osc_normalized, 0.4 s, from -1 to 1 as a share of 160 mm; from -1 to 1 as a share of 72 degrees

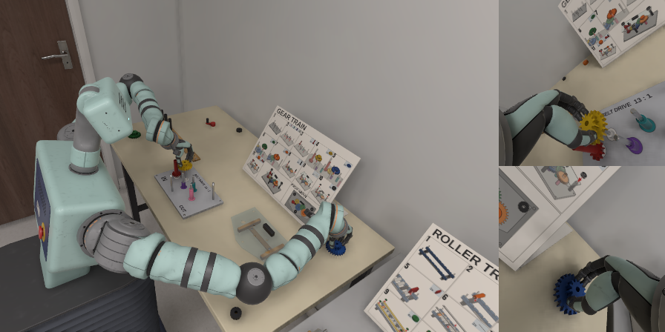R 721 -394 23, 0 0 -100, 100 -6 0, 26, tips 13 20 104, 21 59 105, 5 58 105. L 448 150 99, 2 2 -100, -92 -39 -3, 25, tips 13 -20 104, 20 -59 105, 5 -57 105. Base. Camera 58 -768 807, 49 65 -59, 82 -56 7

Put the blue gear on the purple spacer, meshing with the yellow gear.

[0.000, 0.000, 0.000, 0.000, 0.000, 0.000, 0.71, 0.000, 0.000, 0.000, 0.000, 0.000, 0.000, 0.000, 0.000, 0.000, 0.001, 0.001, -0.215, 0.000, 0.000, 0.000, 0.74, 0.000, 0.000, 0.000, 0.000, 0.000, 0.000, 0.000, 0.000, 0.000, 0.000, 0.000, 0.000]
